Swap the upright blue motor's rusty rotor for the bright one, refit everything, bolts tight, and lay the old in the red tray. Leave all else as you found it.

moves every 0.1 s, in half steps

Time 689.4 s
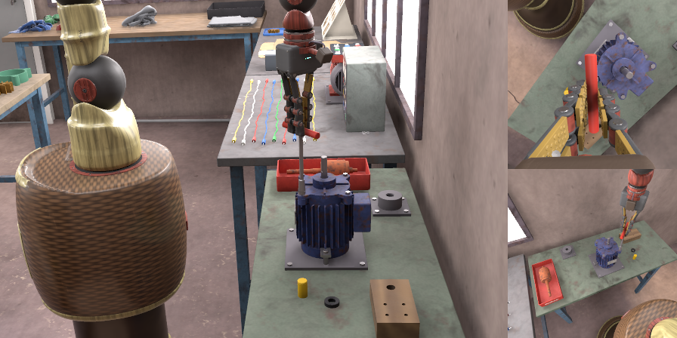C523 R517617578500600500578500562013e430493597

R496500501
hold
hold
R498500500500544500500
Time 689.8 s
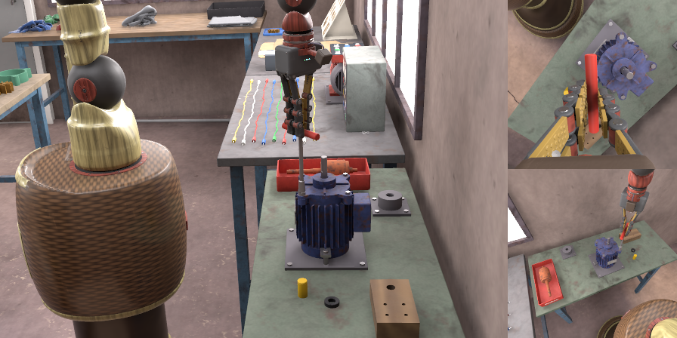C523 R517617578500600500578500562013e430493597

R498500498500590500500
R498500498500612500500
R498500498500614500500
R498500500498614502500
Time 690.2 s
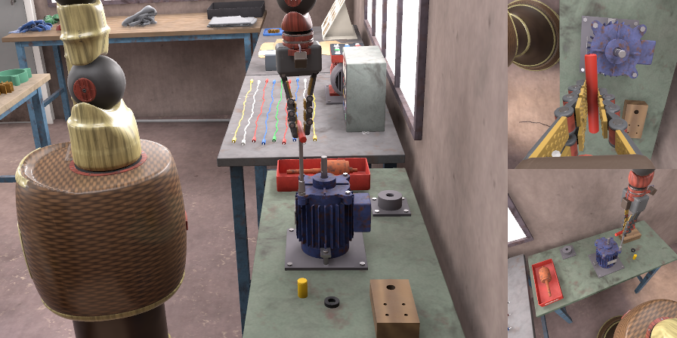C523 R517617578501600501600499495013e430493597

R498498500498614502500
R498498500500612502500
R498498498500612500500
R496498501500612500500
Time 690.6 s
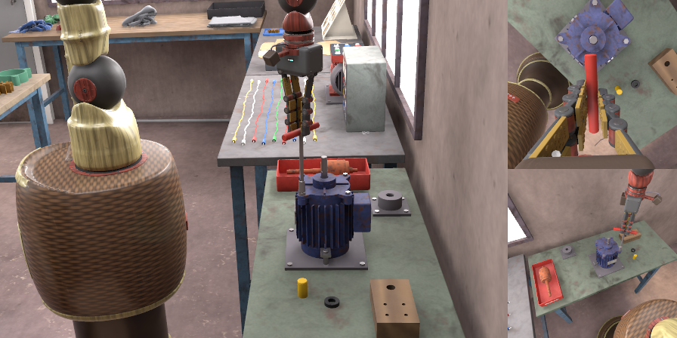C523 R517617578500600500572500430013e430493597

R496498501500614500500
R498498500500614500500
R498498500500612502500
R498498500500612502500
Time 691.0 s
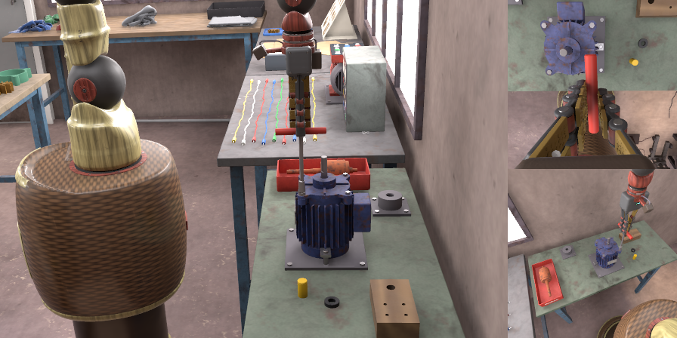C523 R517617578500600500487500401013e430493597

R498498500500612500500
R496498501500612500500
R496498501500612500500
R498498500500612500500
